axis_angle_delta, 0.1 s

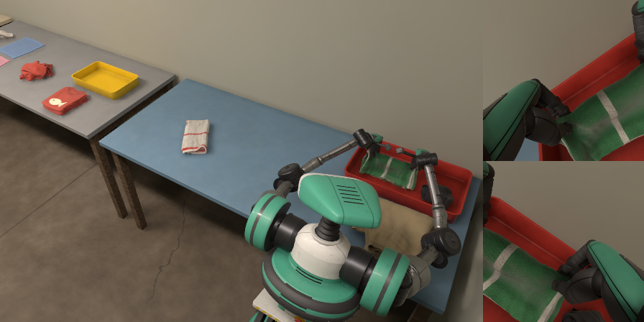R 786 -118 111, 19 12 -98, 98 7 20, 2, tips 19 36 125, 21 56 127, 5 51 127, -13 47 122, -27 49 109. L 784 51 110, 20 -11 -97, -98 4 -21, 3, tips 12 -33 125, 22 -51 126, 4 -52 127, -13 -49 123, -27 -49 110. Base. Camera -613 -206 1296, 59 43 -68, 56 -83 -3

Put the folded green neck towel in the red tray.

right position: 1.2 0.0 -1.1; rotation: -0.04 -1.00 0.00 1.1; gripper: 0.0; thumb: 0.2 4.4 -2.6; index: -0.3 -3.1 -1.5; middle: 0.0 -1.6 -0.9; ring: 0.0 0.0 0.0; little: 0.0 0.0 0.0
left position: 1.1 0.0 -1.1; rotation: -0.04 -1.00 0.00 1.1; gripper: 0.0; thumb: 1.0 -4.7 -2.6; index: -0.3 2.7 -1.4; middle: 0.2 1.6 -1.0; ring: 0.0 0.1 -0.1
base: 0.0 0.0 0.0
